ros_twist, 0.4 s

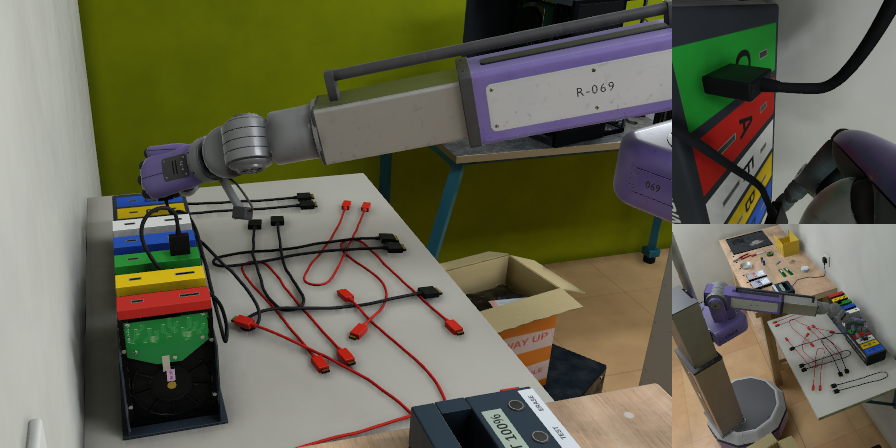R 584 -589 119, -29 -78 -56, 95 -32 -4, 2, tips 15 32 122, 15 66 123, 7 33 70, -8 29 63, -17 31 56. Base. Camera 1006 476 604, -52 -74 -43, -82 57 2

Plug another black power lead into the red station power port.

twist: {linear: {x: 0.005, y: 0.026, z: 0.050}, angular: {x: 0.64, y: -0.23, z: -0.02}}
gripper: {position: 0.000}
thumb: {thumb_x: 0.000, thumb_y: 0.006, thumb_z: -0.004}
index: {index_x: 0.000, index_y: -0.003, index_z: -0.002}
middle: {middle_x: 0.000, middle_y: 0.000, middle_z: 0.000}
ring: {ring_x: 0.000, ring_y: 0.000, ring_z: 0.000}
little: {little_x: 0.000, little_y: 0.000, little_z: 0.000}
cmd_vel: {linear: {x: 0.000, y: 0.000}, angular: {z: 0.000}}
